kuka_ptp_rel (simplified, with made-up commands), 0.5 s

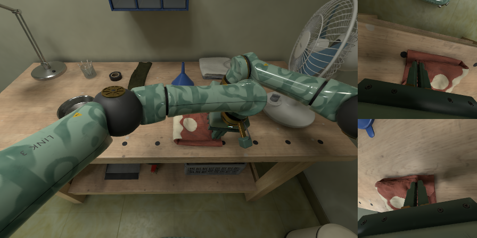R joints 80 29 -84 71 -111 83 15, 573 -126 917, 2 35 -94, 0 -94 -35, 5. L joints 84 -19 -94 60 106 -112 116, 448 -130 922, 14 15 -98, -1 99 15, 4. Torso joints 346. Base. Head 0 50. Camera 140 0 1378, 64 0 -77, 0 -100 0

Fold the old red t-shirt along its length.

R: PTP_REL {A1 -0.27, A2 0.43, A3 0.39, A4 -0.05, A5 0.62, A6 -0.20, A7 -0.64}
R: GRIP(12.3)
L: PTP_REL {A1 -0.04, A2 -0.82, A3 0.02, A4 -1.38, A5 0.32, A6 -0.39, A7 -0.67}
L: GRIP(9.8)
